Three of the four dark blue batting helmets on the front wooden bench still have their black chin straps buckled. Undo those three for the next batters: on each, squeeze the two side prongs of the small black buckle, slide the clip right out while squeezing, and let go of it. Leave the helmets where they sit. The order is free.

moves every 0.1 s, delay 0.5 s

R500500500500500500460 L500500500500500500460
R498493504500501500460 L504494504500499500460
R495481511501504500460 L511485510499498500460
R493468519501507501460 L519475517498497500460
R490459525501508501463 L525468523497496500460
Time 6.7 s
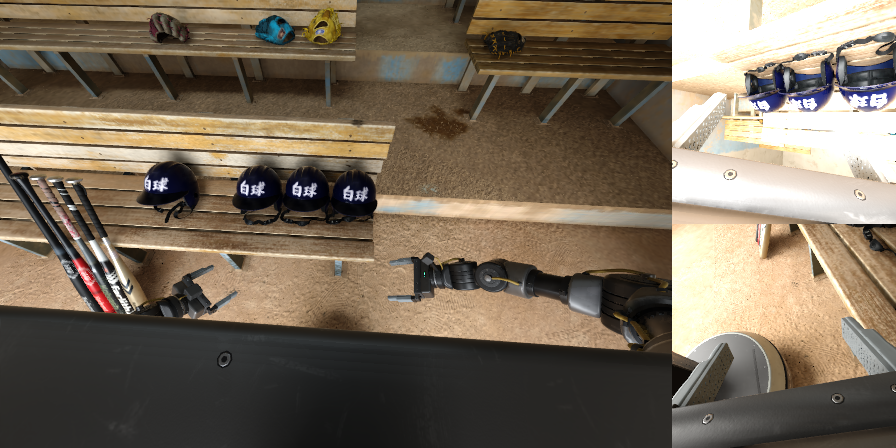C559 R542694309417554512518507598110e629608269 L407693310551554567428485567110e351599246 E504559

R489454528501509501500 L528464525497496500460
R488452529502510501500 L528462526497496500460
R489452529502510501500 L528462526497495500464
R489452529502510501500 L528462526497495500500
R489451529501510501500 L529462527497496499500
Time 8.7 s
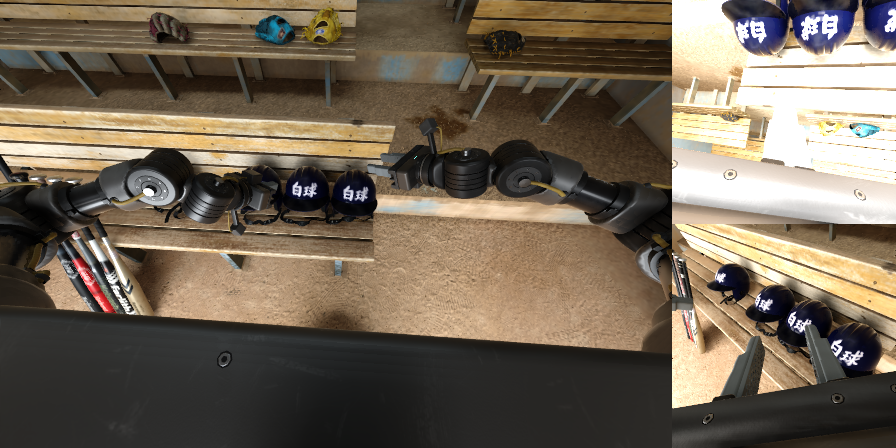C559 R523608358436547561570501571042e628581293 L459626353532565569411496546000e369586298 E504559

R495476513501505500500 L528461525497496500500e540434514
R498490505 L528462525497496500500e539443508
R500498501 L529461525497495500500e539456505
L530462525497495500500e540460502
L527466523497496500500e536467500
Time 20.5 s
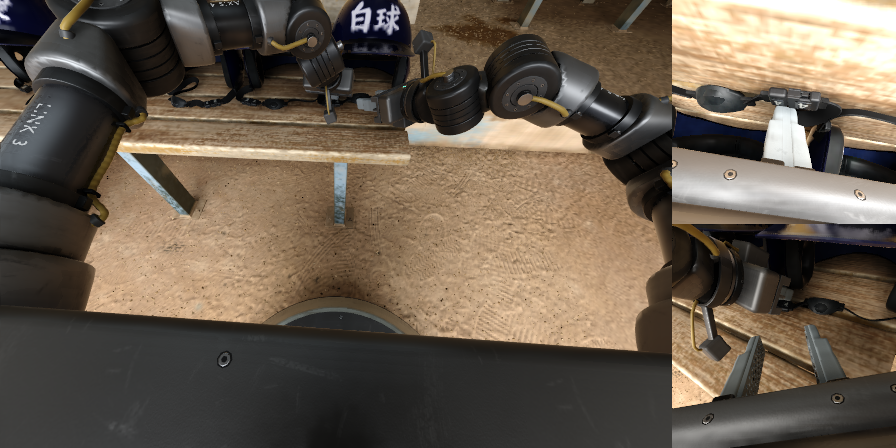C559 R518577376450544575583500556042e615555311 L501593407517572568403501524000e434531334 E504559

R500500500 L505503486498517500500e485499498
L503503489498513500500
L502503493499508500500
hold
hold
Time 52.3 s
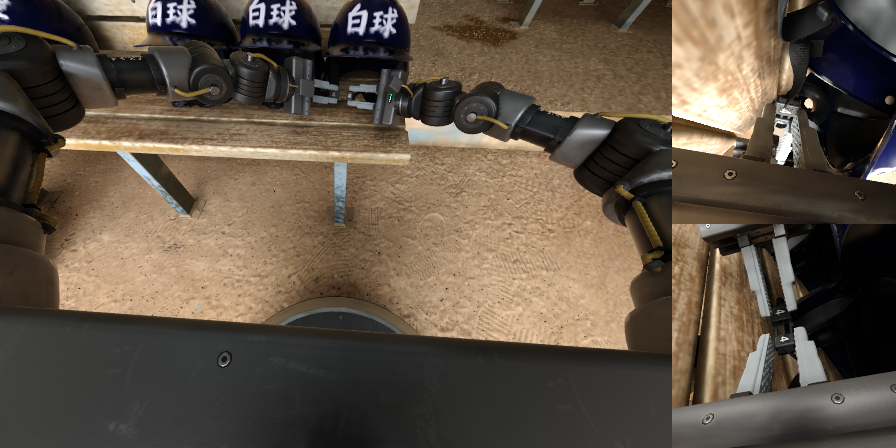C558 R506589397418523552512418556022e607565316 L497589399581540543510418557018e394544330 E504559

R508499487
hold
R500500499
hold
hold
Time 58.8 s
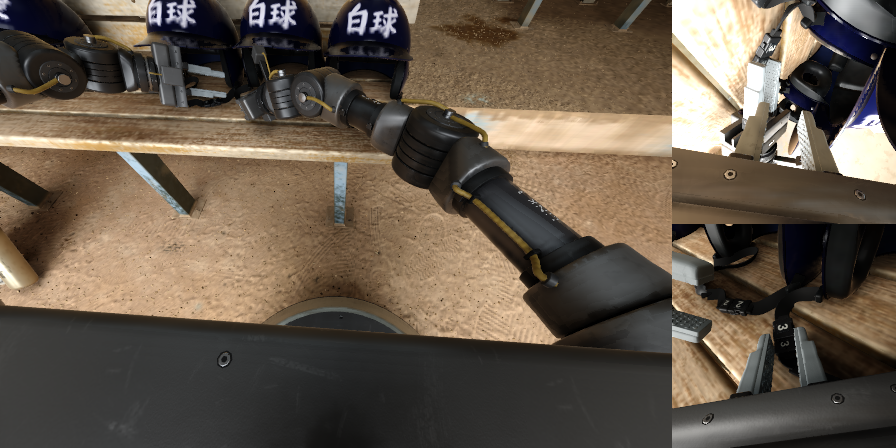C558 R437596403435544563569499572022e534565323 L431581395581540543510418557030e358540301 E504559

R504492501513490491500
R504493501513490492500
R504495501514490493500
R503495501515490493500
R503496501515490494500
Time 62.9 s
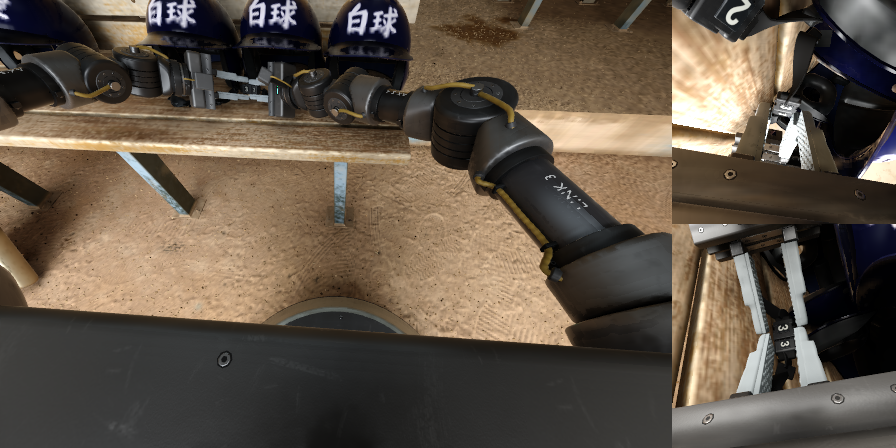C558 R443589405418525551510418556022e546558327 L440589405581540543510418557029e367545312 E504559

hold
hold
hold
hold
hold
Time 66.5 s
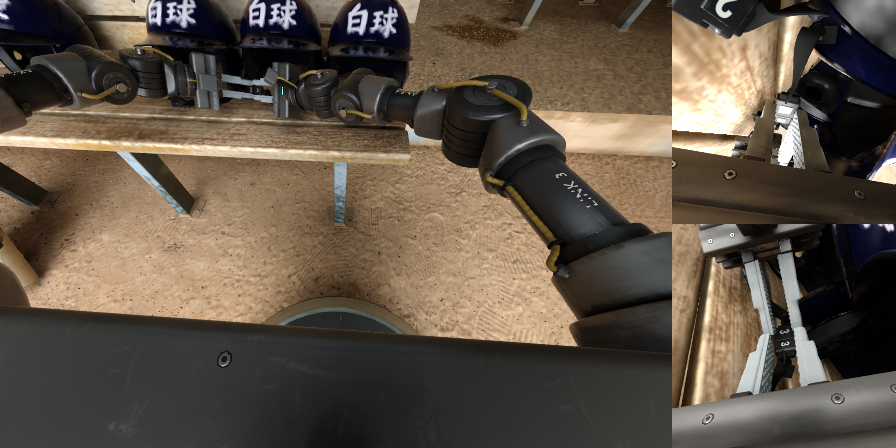C558 R446589403417524550510417556023e551558328 L443590405582539541510418556018e369546313 E504559

R500500502
R494501503
R494500502
hold
hold
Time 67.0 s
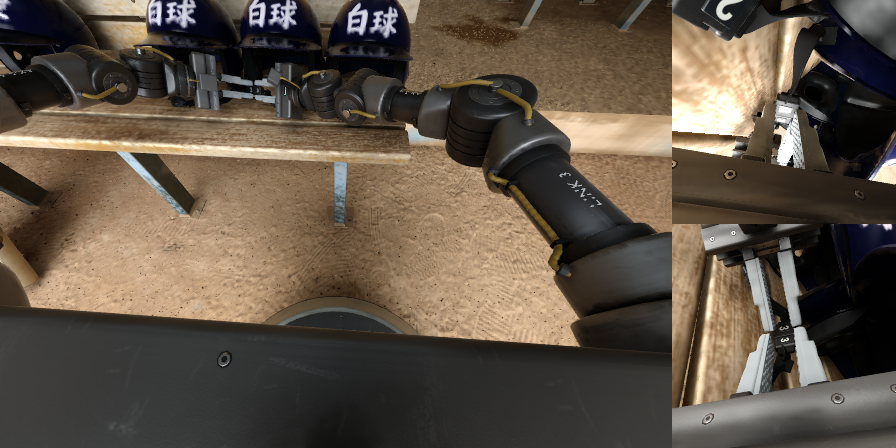C558 R447589403417524550509417556022e552558328 L442590405582539542510418556018e369546313 E504559

hold
R496500501
R492500502
R492500501
hold
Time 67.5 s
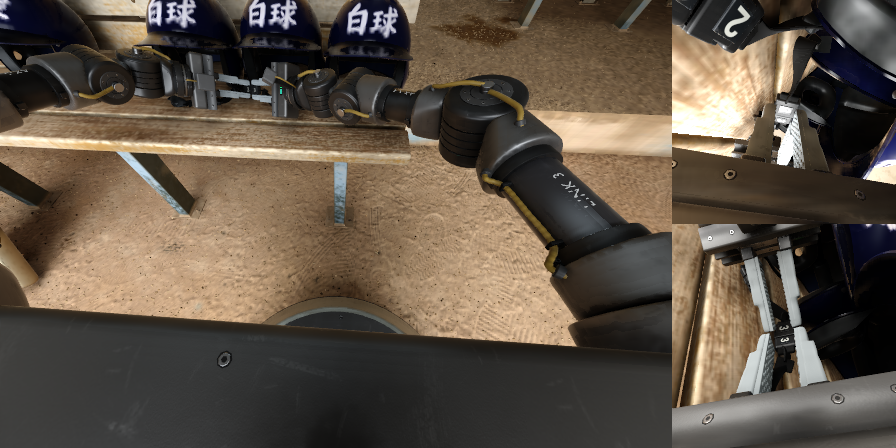C558 R445589404417525550509418556022e549558328 L440590406581540544510418556018e368546313 E504559

hold
R498499499500500501510
R500499499500500501508
L503499499
hold
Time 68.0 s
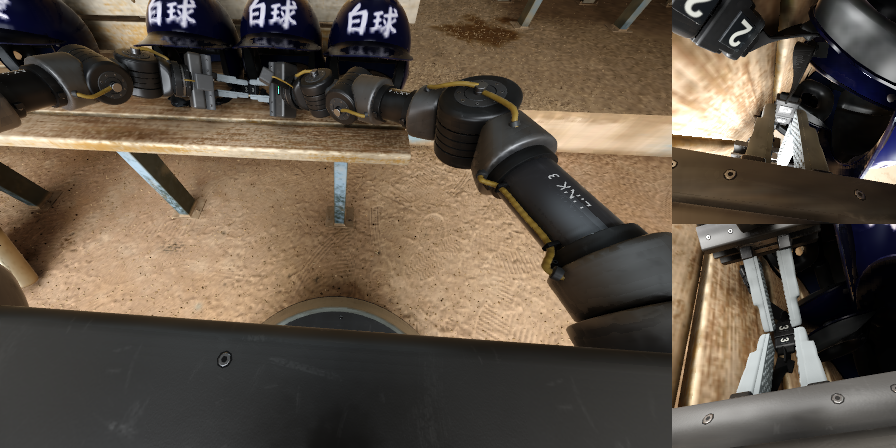C558 R444589404418525551509418556022e547558327 L439590406580540545509418556018e368546312 E504559

hold
hold
hold
R500500500500500500470
hold
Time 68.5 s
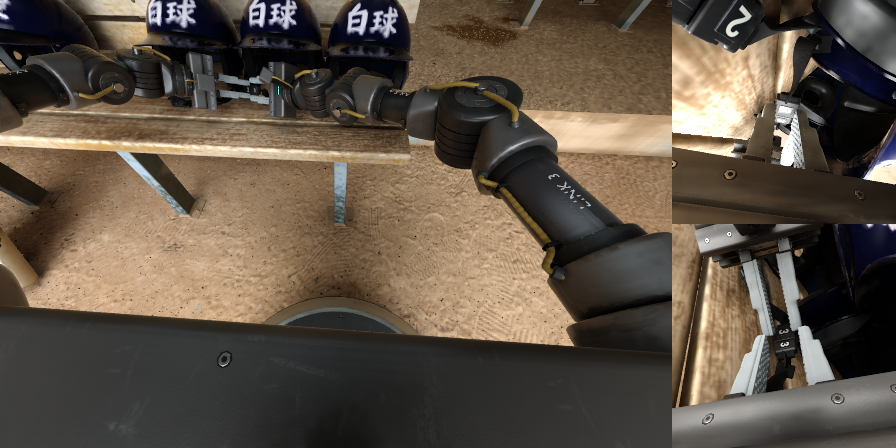C559 R443589404418525551510418556030e547558327 L440590406581540544510418557018e368546313 E504559

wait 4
L500499500500500500510
L500499500500500500509
hold
hold
L500500499
L499499498
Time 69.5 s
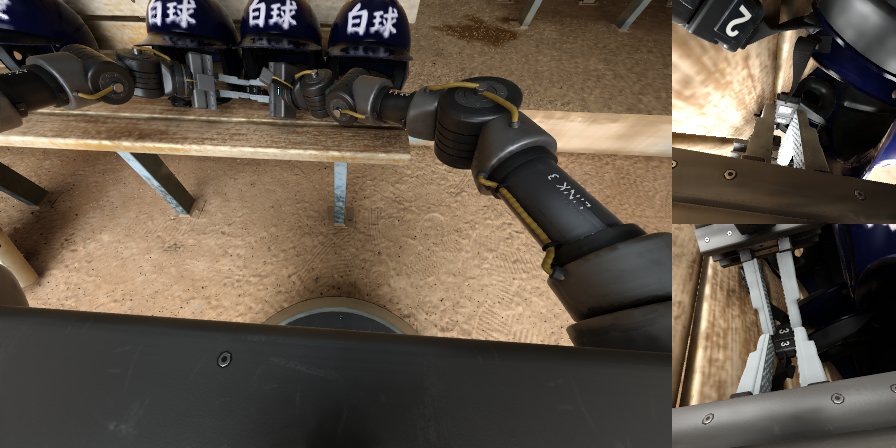C558 R443589404418525551510418556022e547558327 L440590406581540544510418557018e368546313 E504559

L498498497500501499500
L496497497500504498500
L496498498499507496500
L497498499499510493500
L498499500499510492500
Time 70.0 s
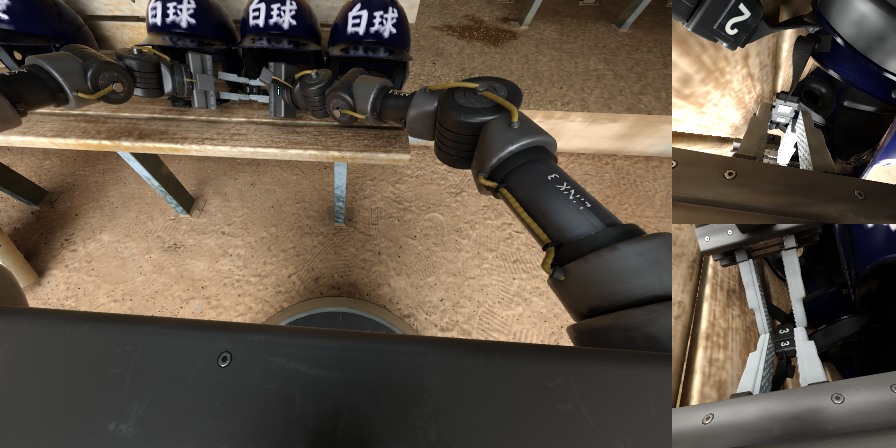C558 R443589404418525551510418556022e547558327 L440590405581540544510418557027e368545312 E504559

L498499500499509493500
L498499499499507496500
hold
hold
L500500500
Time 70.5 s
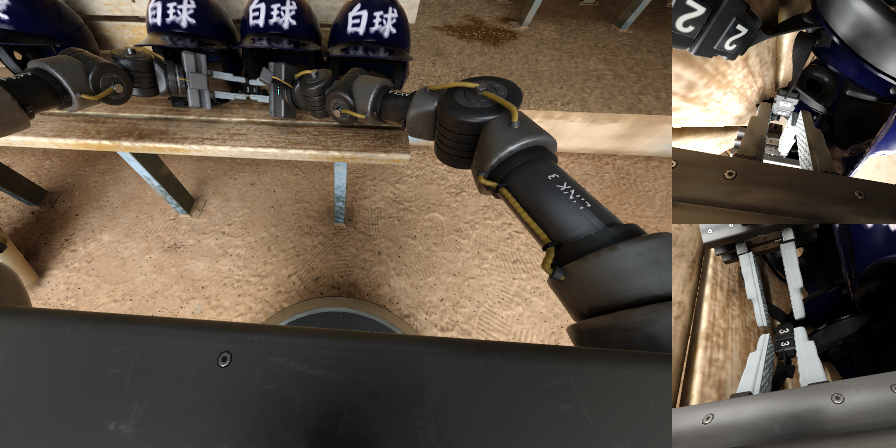C558 R443589404418525551510418556022e547558327 L438589405589533532510418556027e370549315 E504559

hold
L500500500500500500492
hold
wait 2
L500500500
L501501502
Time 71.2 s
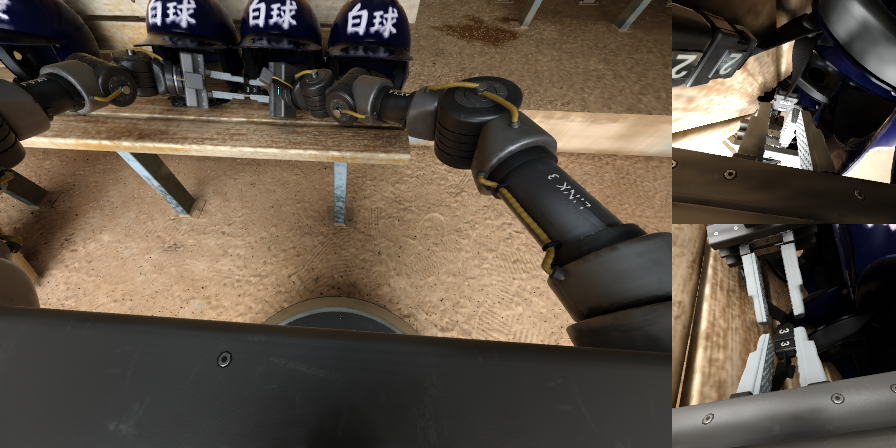C558 R443589404418525551510418556022e547558327 L438588404592530527510418556026e372552316 E504559

L501502503
L502502503
L502502503
hold
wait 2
L500501501
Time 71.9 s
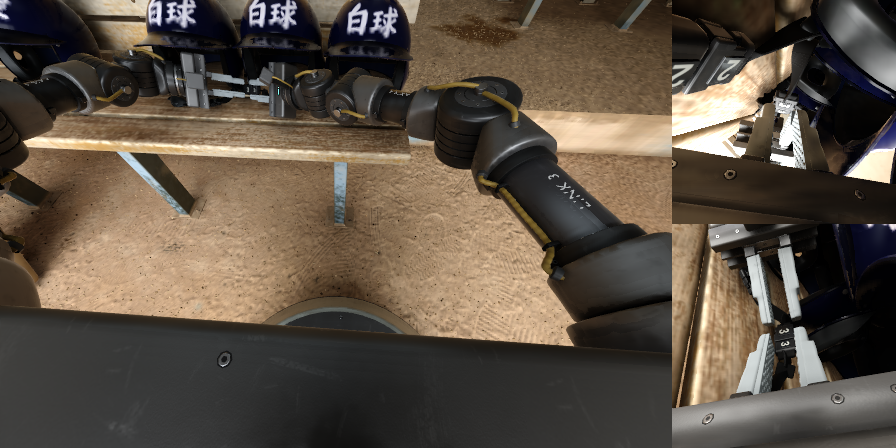C558 R443589404418525551510418556022e547558327 L438589405592530527510418556019e373552317 E504559

L501501502
L501501502
hold
hold
L501499499500499500510
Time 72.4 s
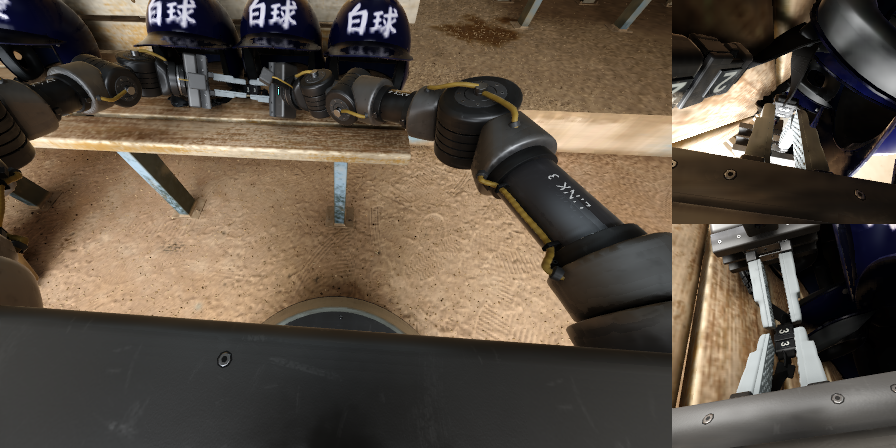C558 R443589404418525551510418556022e547558327 L439589406592530526510418556019e374553318 E504559

L502498497
L503498496500500500500
L504499497
L505501499
L504502502
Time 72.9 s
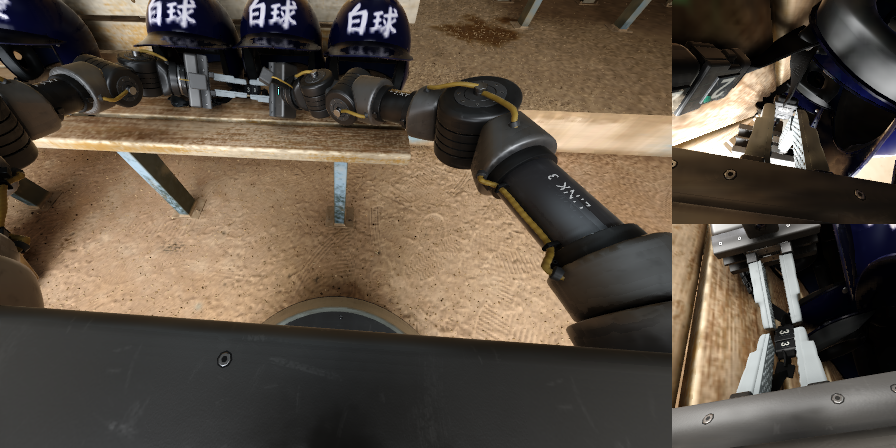C558 R443589404418525551510418556022e547558327 L439590406592530526510418556019e374553318 E504559

L503502503
L502501502
L501500501
hold
L500500500
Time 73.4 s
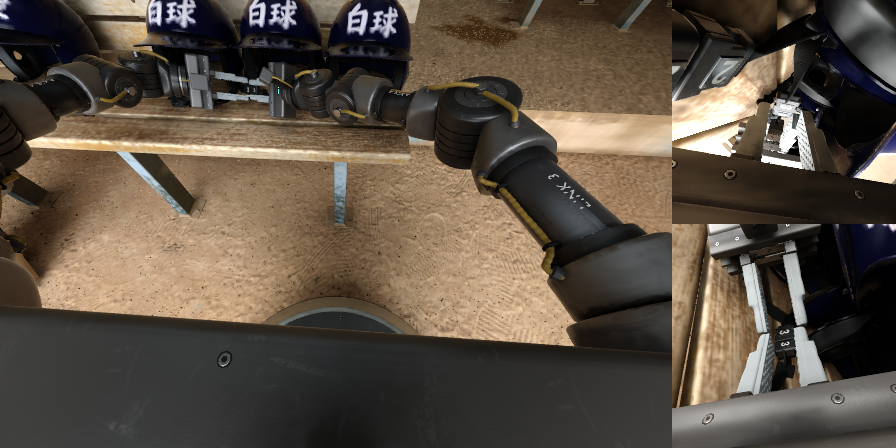C558 R443589404418525551510418556022e547558327 L440589405592530527510418557029e373552317 E504559

hold
hold
hold
L499500499
hold
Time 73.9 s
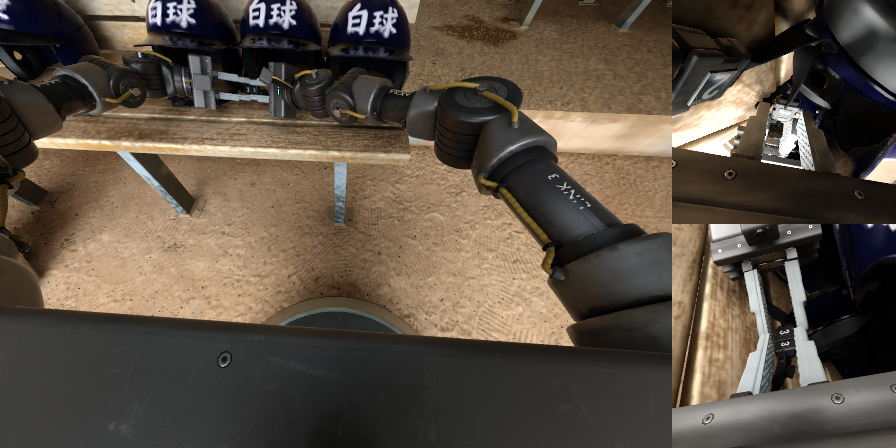C558 R443589404418525551510418556022e547558327 L441590406592530527510418557029e374553318 E504559

hold
hold
L500499500500500500471
hold
hold
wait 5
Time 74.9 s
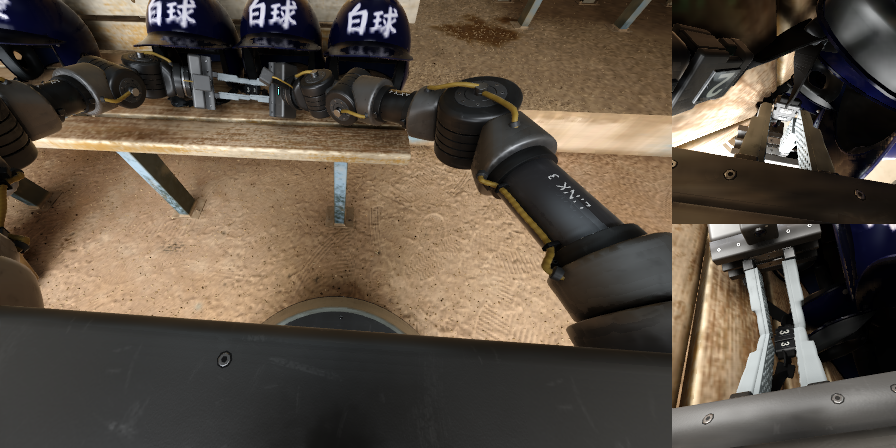C558 R443589404418525551510418556022e547558327 L441590406592530527510418557019e374553318 E504559

R504499499
R507498497
R509498497
R510498496
R510498497
R510499498
R509499499
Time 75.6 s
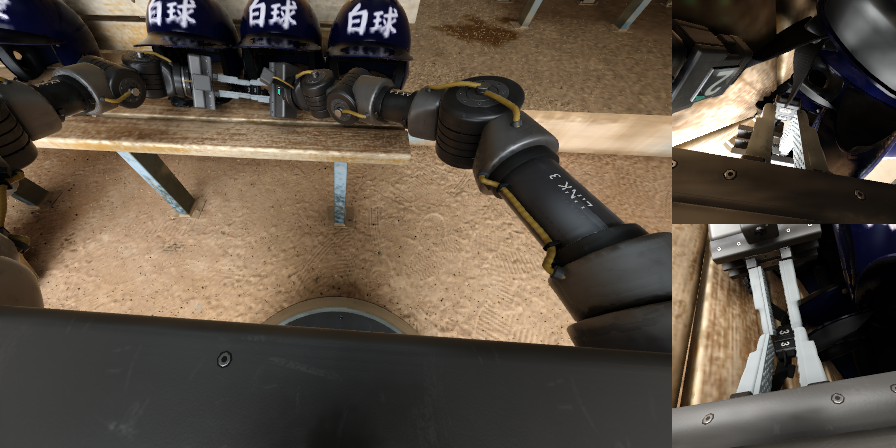C558 R445589404418525551510418556022e549558328 L442590405592529526510418556018e374553318 E504559

hold
hold
R503500500
hold
R505500500
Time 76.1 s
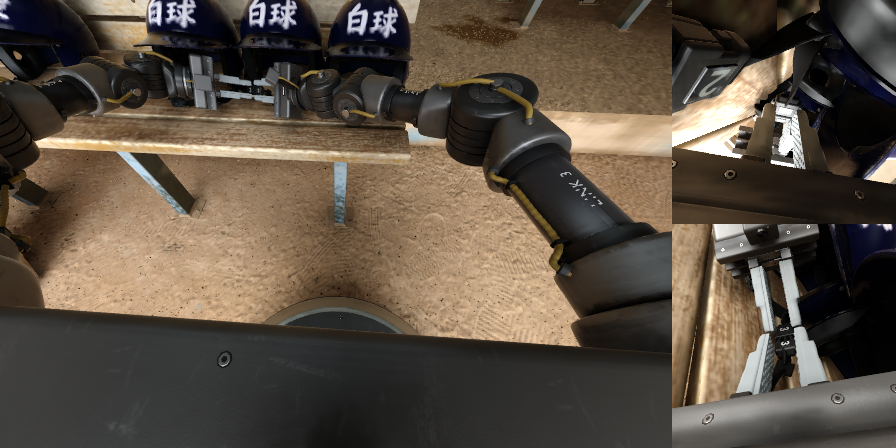C558 R447588402417524550510418556022e552557328 L442590406592529526510418556018e375553318 E504559

R508499498
R512499497
R513498496
R512498491
R512498483
R510498483
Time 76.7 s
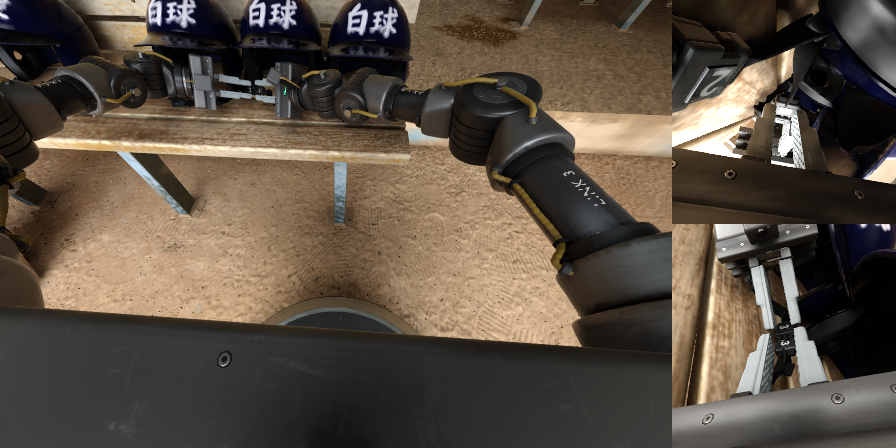C558 R448588402417524551510418556022e554557328 L441590406592529526510418557018e374553318 E504559

R505499490
hold
hold
hold
R500499499500500500510 L500499499500500500524
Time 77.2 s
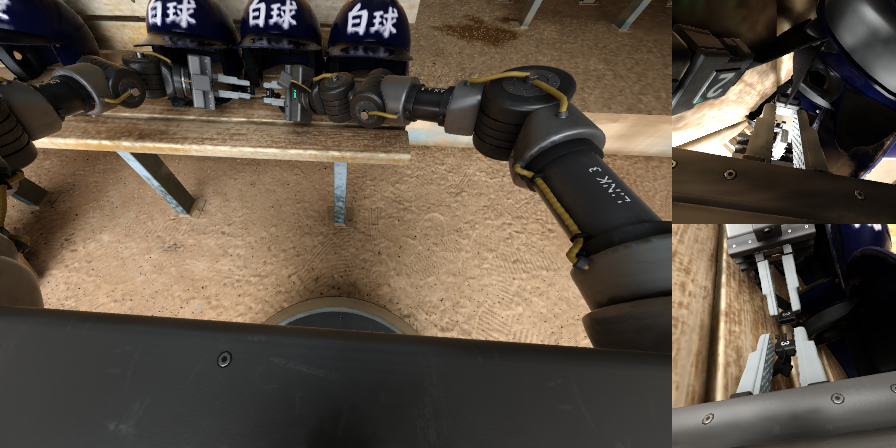C558 R454587397418525551510418556022e562555329 L441590406592530527510418557018e374553318 E504559

R500498496500500500508 L500497496
R499491485e508497500 L499491484
R497485474 L497485472
R491483472505498498500 L492483470497497498500
R485487477509496496500 L487486476493493497500
